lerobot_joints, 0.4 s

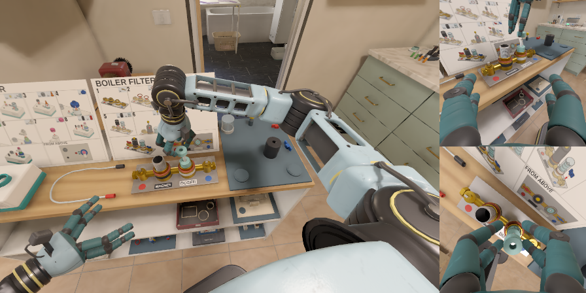R joints 79 31 -73 101 -107 95 -44, 501 -75 145, 20 7 -98, 34 -94 1, 28, tips 19 -22 131, 19 22 131, -19 23 131, -19 -23 131. L joints -28 17 15 135 83 -66 30, 380 147 99, 50 -81 -31, -85 -52 0, 112, tips 19 66 131, 19 -66 131, -19 -66 131, -19 66 131. Torso joints 699. Base. Head -27 49. Camera 122 -34 546, 59 -30 -75, -45 -89 0
{"right_j1.pos": 78.9, "right_j2.pos": 31.0, "right_j3.pos": -72.8, "right_j4.pos": 100.9, "right_j5.pos": -106.6, "right_j6.pos": 94.9, "right_j7.pos": -43.7, "right_grip.pos": 25, "right_thumb_x.pos": 18.6, "right_thumb_y.pos": -22.2, "right_thumb_z.pos": 131.1, "right_index_x.pos": 18.6, "right_index_y.pos": 22.0, "right_index_z.pos": 130.8, "right_middle_x.pos": -18.6, "right_middle_y.pos": 23.2, "right_middle_z.pos": 131.3, "right_ring_x.pos": -18.6, "right_ring_y.pos": -23.1, "right_ring_z.pos": 131.5, "left_j1.pos": -28.1, "left_j2.pos": 17.0, "left_j3.pos": 15.0, "left_j4.pos": 135.0, "left_j5.pos": 82.9, "left_j6.pos": -66.5, "left_j7.pos": 30.4, "left_grip.pos": 100, "left_thumb_x.pos": 18.6, "left_thumb_y.pos": 66.1, "left_thumb_z.pos": 131.0, "left_index_x.pos": 18.6, "left_index_y.pos": -66.1, "left_index_z.pos": 131.0, "left_middle_x.pos": -18.6, "left_middle_y.pos": -66.1, "left_middle_z.pos": 131.0, "left_ring_x.pos": -18.6, "left_ring_y.pos": 66.1, "left_ring_z.pos": 131.0, "t1.pos": 698.8, "forward.pos": 0.0, "left.pos": 0.0, "turn_left.pos": 0.0, "pan.pos": -26.9, "tilt.pos": 48.8}

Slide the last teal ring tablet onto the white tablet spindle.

{"right_j1.pos": 78.3, "right_j2.pos": 31.1, "right_j3.pos": -73.1, "right_j4.pos": 101.0, "right_j5.pos": -107.0, "right_j6.pos": 94.1, "right_j7.pos": -43.8, "right_grip.pos": 25, "right_thumb_x.pos": 18.6, "right_thumb_y.pos": -22.2, "right_thumb_z.pos": 131.1, "right_index_x.pos": 18.6, "right_index_y.pos": 21.9, "right_index_z.pos": 130.6, "right_middle_x.pos": -18.6, "right_middle_y.pos": 14.2, "right_middle_z.pos": 129.3, "right_ring_x.pos": -18.6, "right_ring_y.pos": -14.1, "right_ring_z.pos": 128.5, "left_j1.pos": -28.1, "left_j2.pos": 17.0, "left_j3.pos": 15.0, "left_j4.pos": 134.9, "left_j5.pos": 83.0, "left_j6.pos": -66.5, "left_j7.pos": 30.3, "left_grip.pos": 100, "left_thumb_x.pos": 18.6, "left_thumb_y.pos": 66.1, "left_thumb_z.pos": 131.0, "left_index_x.pos": 18.6, "left_index_y.pos": -66.2, "left_index_z.pos": 131.0, "left_middle_x.pos": -18.6, "left_middle_y.pos": -66.2, "left_middle_z.pos": 131.0, "left_ring_x.pos": -18.6, "left_ring_y.pos": 66.2, "left_ring_z.pos": 131.0, "t1.pos": 698.8, "forward.pos": 0.0, "left.pos": 0.1, "turn_left.pos": 0.0, "pan.pos": -26.9, "tilt.pos": 48.8}
